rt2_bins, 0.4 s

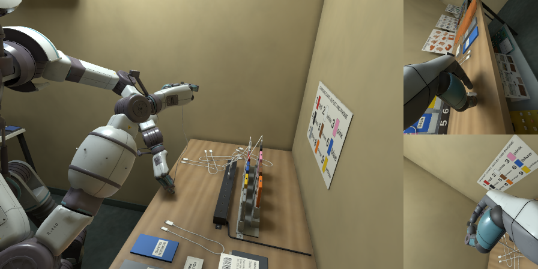R 627 62 502, 16 99 -1, 99 -16 -1, 2, tips 24 42 133, 27 73 135, 8 56 79. L 569 68 28, 47 -8 -88, -1 99 -10, 10, tips 21 -36 153, 23 -80 155, 9 -55 93. Base. Camera 611 -797 718, 9 89 -44, 100 -10 2

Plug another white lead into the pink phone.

0 128 128 128 128 128 128 255 128 128 128 128 128 128 128 128 128 131 128 126 128 128 128 233 128 128 128 128 128 128 128 128 128 128 128 128
